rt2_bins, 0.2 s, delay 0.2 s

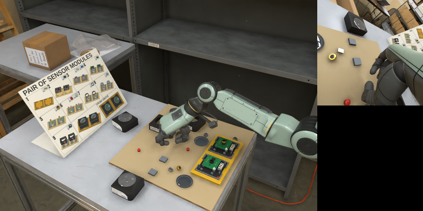R 686 -114 45, 12 -14 -98, 84 54 2, 10, tips 22 36 129, 24 77 130, 8 52 90, -14 48 80. Base. Camera 416 696 829, 30 -76 -58, -94 -34 -3

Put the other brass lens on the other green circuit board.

0 122 138 129 117 117 150 233 128 128 128 128 128 128 128 128 128 128 128 128 128 128 128
